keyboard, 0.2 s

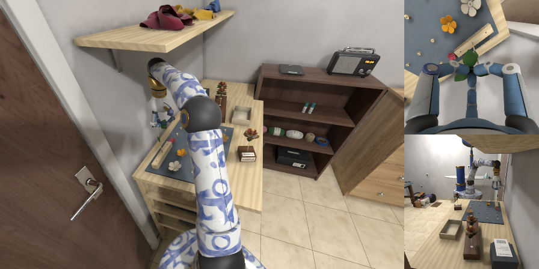R -188 448 597, -12 99 -2, -98 -12 -14, 8, tips 0 -14 133, 11 6 132, -8 6 133. Base. Camera 1504, 0 65 76, 100 0 0

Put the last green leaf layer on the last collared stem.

> a15 f5 w16 x8
